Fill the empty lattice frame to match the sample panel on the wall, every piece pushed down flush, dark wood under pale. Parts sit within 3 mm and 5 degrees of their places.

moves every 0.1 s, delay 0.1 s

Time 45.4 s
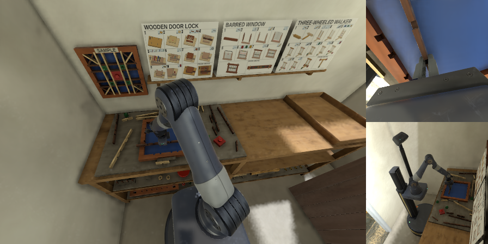C548 R470681364504599515486486598009e497551318 E492548

R502500496
R503501497498500499500
R502503498494499498500
R502505500492499498500
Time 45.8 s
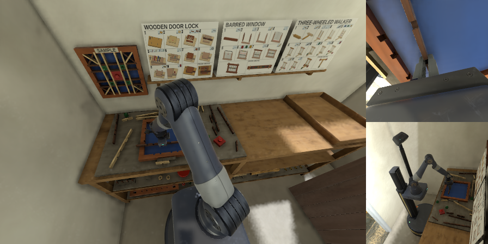C548 R470681362504599514487487598009e497551317 E492548

R501506501492499498500
R501507501493499498500
R500509500496499499500
R501511499
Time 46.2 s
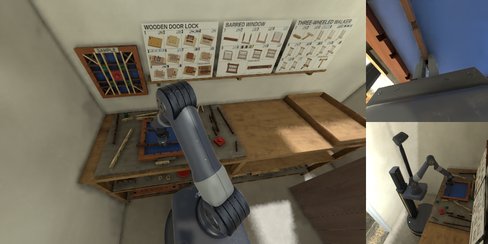C548 R470683363506600502486499599009e496555322 E492548

hold
R501511499
hold
hold
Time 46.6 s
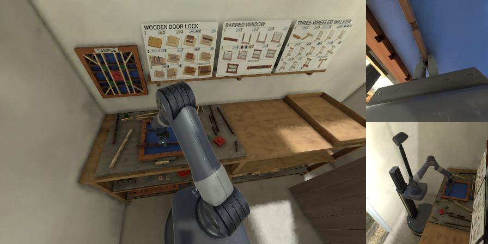C548 R470684363506600501486500599009e495556323 E492548

R501504499500500500500
R500499499
R500493499
R501486500
R501483500
